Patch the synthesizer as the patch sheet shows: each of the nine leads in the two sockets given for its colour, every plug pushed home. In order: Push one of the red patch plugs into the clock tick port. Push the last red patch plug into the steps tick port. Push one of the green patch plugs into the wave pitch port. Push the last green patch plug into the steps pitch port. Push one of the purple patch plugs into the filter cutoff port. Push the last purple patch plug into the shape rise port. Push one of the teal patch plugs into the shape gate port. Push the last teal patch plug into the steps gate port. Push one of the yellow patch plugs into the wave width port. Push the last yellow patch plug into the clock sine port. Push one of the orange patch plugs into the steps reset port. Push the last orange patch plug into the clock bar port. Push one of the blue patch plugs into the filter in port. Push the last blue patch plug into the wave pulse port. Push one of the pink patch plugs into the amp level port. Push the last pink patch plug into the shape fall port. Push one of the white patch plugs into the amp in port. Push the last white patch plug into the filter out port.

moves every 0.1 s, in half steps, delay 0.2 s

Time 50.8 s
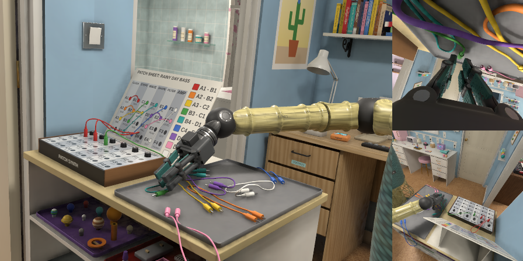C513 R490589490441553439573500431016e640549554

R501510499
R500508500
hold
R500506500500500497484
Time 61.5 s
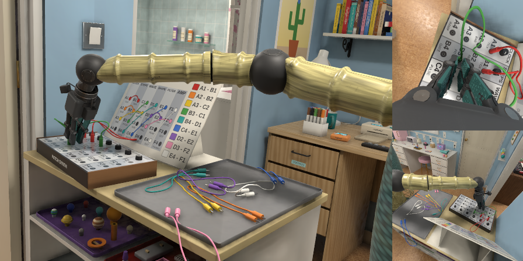C513 R416580546470590532567496574012e552519510

R525422474
R529414470
R532410470
R531416471
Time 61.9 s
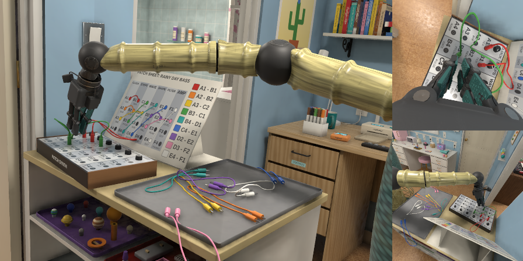C513 R420569542471590531567496574012e556511513

R532428476
R525452483
R514478494
R503496497
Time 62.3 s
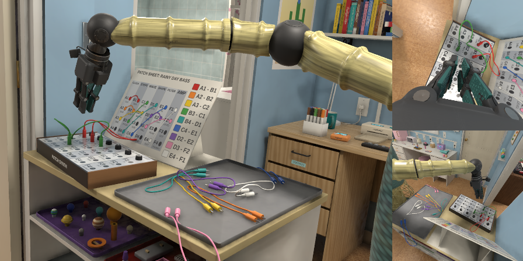C513 R427552536470590531567496574012e563499517

hold
hold
R522496488496510496510
R545496477491524492500
